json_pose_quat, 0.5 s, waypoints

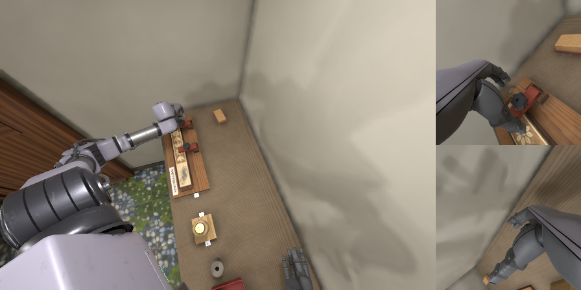R 356 -171 1001, 60 80 -8, 33 -34 -88, 96, tips 15 -12 123, 26 105 124, 5 106 125, -16 106 122, -40 102 103. L 390 606 896, 0 0 -100, -67 -74 0, 87, tips 15 6 124, 25 -99 126, 5 -95 125, -11 -40 65, -27 -38 59. Base. Head 50 63. Camera 200 48 1651, 29 35 -89, 77 -64 0
{"right": {"position": [0.356, -0.171, 1.001], "rotation": [0.571, -0.734, 0.059, -0.363], "gripper": 0.096, "thumb": [0.015, -0.012, 0.123], "index": [0.026, 0.105, 0.124], "middle": [0.005, 0.106, 0.125], "ring": [-0.016, 0.106, 0.122], "little": [-0.040, 0.102, 0.103]}, "left": {"position": [0.390, 0.606, 0.896], "rotation": [0.000, 0.934, -0.357, -0.001], "gripper": 0.087, "thumb": [0.015, 0.006, 0.124], "index": [0.025, -0.099, 0.126], "middle": [0.005, -0.095, 0.125], "ring": [-0.011, -0.040, 0.065], "little": [-0.027, -0.038, 0.059]}, "base": [0.000, 0.000, 0.000], "head": [0.872, 1.100]}

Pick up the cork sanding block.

{"left": {"position": [0.448, 0.580, 0.893], "rotation": [-0.035, 0.869, -0.488, -0.065], "gripper": 0.075, "thumb": [0.015, -0.001, 0.124], "index": [0.025, -0.093, 0.126], "middle": [0.005, -0.092, 0.125], "ring": [-0.012, -0.040, 0.066], "little": [-0.027, -0.038, 0.060]}}
